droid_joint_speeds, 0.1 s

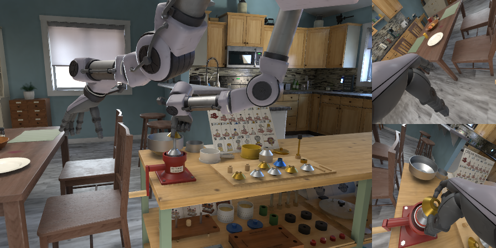R joints 7 0 77 -34 -68 88, 497 -358 979, 19 8 -98, 25 -97 -3, 29, tips 16 16 109, 24 76 110, 5 44 67, -12 41 60, -27 39 54. L joints 34 -19 55 157 54 -167, 641 -27 1046, 0 0 -100, -100 0 0, 96, tips 15 12 123, 26 -105 124, 5 -106 125, -16 -106 122, -40 -102 103. Torso joints 712. Base. Camera -34 564 1241, 45 -87 -19, -89 -46 0

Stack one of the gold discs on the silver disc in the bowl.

[0.03, -0.01, -0.39, -0.11, 0.29, 0.23, 0.85, 0.000, 0.000, 0.000, 0.000, 0.000, 0.000, 0.000, 0.000, 0.000, 0.000, 0.000, 0.000, 0.000, 0.000, 0.000, -0.01, 0.00, 0.01, 0.00, 0.00, -0.01, 0.00, 0.000, 0.000, 0.000, 0.000, 0.000, 0.000, 0.000, 0.000, 0.000, 0.000, 0.000, 0.000, 0.000, 0.000, 0.000, 0.000, 0.000, 0.000, 0.00]
